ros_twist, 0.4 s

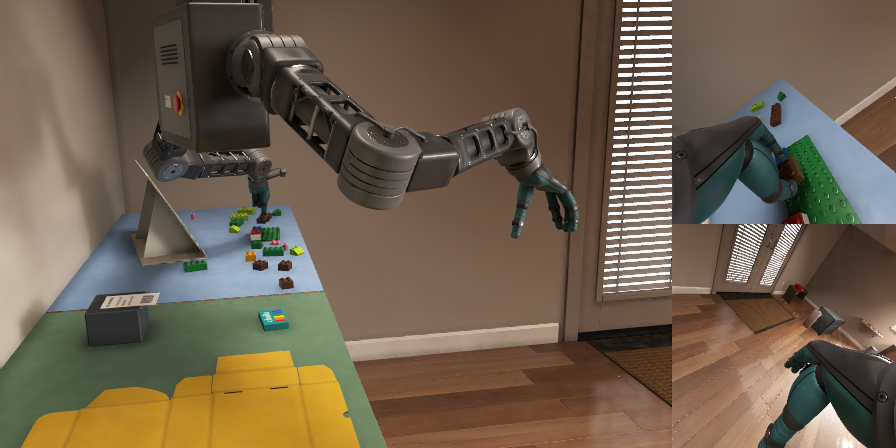R 506 -406 1020, 0 0 -100, 100 0 0, 96, tips 15 -12 123, 21 106 124, 4 106 125, -13 107 122. L 344 711 855, -1 0 -100, -33 -94 0, 15, tips 15 -25 124, 15 -67 125, 7 -45 63, -10 -43 55. Base. Camera -383 -1328 1334, 43 87 -23, 89 -45 -3

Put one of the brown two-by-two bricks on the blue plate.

right_twist: {linear: {x: 0.000, y: 0.000, z: 0.000}, angular: {x: 0.00, y: 0.00, z: 0.00}}
right_gripper: {position: 0.096}
right_thumb: {thumb_x: 0.000, thumb_y: 0.000, thumb_z: 0.000}
right_index: {index_x: 0.000, index_y: 0.000, index_z: 0.000}
right_middle: {middle_x: 0.000, middle_y: 0.000, middle_z: 0.000}
right_ring: {ring_x: 0.000, ring_y: 0.000, ring_z: 0.000}
left_twist: {linear: {x: 0.005, y: 0.006, z: -0.034}, angular: {x: 0.01, y: 0.00, z: -0.06}}
left_gripper: {position: 0.000}
left_thumb: {thumb_x: 0.000, thumb_y: 0.000, thumb_z: 0.000}
left_index: {index_x: 0.000, index_y: 0.000, index_z: 0.000}
left_middle: {middle_x: 0.000, middle_y: 0.000, middle_z: 0.000}
left_ring: {ring_x: 0.000, ring_y: 0.000, ring_z: 0.000}
cmd_vel: {linear: {x: 0.000, y: 0.000}, angular: {z: 0.000}}
